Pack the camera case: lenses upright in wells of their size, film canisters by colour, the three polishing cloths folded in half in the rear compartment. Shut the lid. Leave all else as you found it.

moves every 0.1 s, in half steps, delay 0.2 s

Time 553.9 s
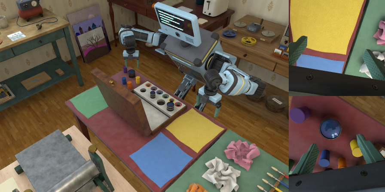C543 R460758616501600500600499492076e446722690 L569734474500600500565500424110e636713495

hold
hold
R499510499
R499524499
R499538499
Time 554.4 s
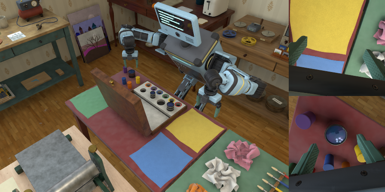C543 R459760618500600500600500492076e447723693 L569734474500600500565500424110e636713494

R499546499
R500550500
R500546500
R500536500
R500526500
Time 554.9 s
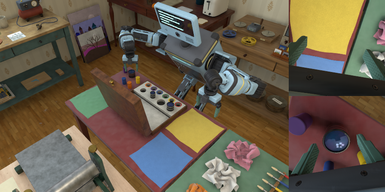C543 R458769618501600500600499492076e447727694 L569734474500600500565500424110e636713494

R500514500
hold
hold
R499500499500500500493
hold
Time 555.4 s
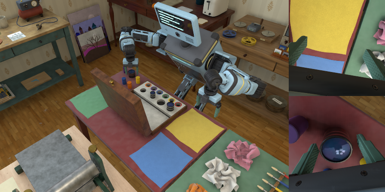C543 R458777618501600500600499492076e447729695 L569734474500600500565500424110e636713494

R500500500
R501500501500500500493
hold
R500500500500500500493
hold
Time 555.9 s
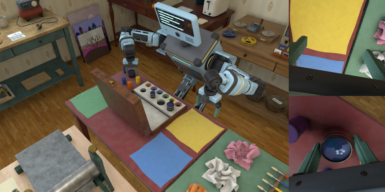C543 R458777618501600500600499492062e447729695 L569734474500600500565500424110e636713494

R500500500500500500493
hold
R500500500500500500493
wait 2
R500478500e500486500
R500452500e500478497
